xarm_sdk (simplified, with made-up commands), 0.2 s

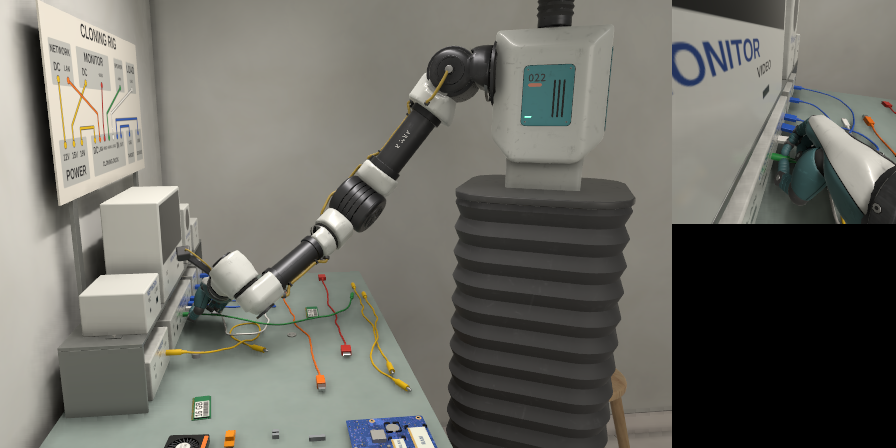R 248 -696 24, 12 -56 -82, -91 -40 14, 0, tips 16 35 106, 19 54 110, 6 45 62, -10 43 56, -22 42 51. Base. Camera 1146 42 470, -90 -39 -21, -40 92 0
arm.set_servo_cartesian([248.3, -696.1, 24.1, 170.5, -33.7, -60.8])
arm.set_gripper_position(0)
arm.move_thumb(16.4, 35.4, 106.2)
arm.move_index(18.6, 53.6, 109.8)
arm.move_middle(6.5, 45.0, 62.3)
arm.move_ring(-10.0, 43.0, 55.9)
arm.move_little(-21.6, 42.1, 50.6)
base.move(0.0, 0.0, 0.0)

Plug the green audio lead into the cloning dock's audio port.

arm.set_servo_cartesian([248.3, -696.2, 25.9, 170.5, -33.8, -60.8])
arm.move_thumb(18.4, 42.4, 103.2)
arm.move_index(20.6, 45.6, 105.8)
arm.move_middle(6.4, 45.0, 62.2)
arm.move_ring(-10.1, 43.1, 55.8)
arm.move_little(-21.2, 42.1, 50.5)
base.move(0.1, -0.1, 0.0)
